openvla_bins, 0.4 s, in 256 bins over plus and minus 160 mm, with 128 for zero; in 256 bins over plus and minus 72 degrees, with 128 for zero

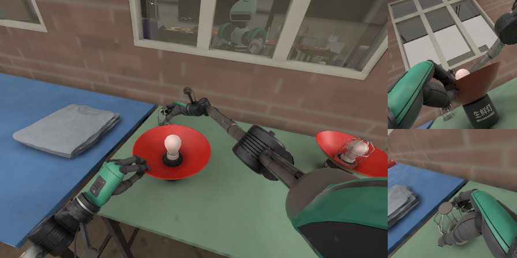R -145 -63 765, -84 52 15, -23 -59 77, 74, tips 15 2 127, 21 91 125, 4 92 125, -13 92 122, -27 88 109. L -142 115 450, 57 -7 82, -26 93 26, 0, tips 15 -42 123, 24 -51 125, 6 -54 124, -10 -43 56, -22 -42 51. Base. Head -32 28. Camera 488, 9 -80 -60

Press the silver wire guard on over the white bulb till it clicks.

128 128 128 128 128 128 182 128 132 129 128 125 128 128 127 128 128 124 128 128 129 128 128 128 128 128 128 128 0 128 128 128 128 128 128 128 128 128 128 128 128 128 128 128 128 128 128 128 128
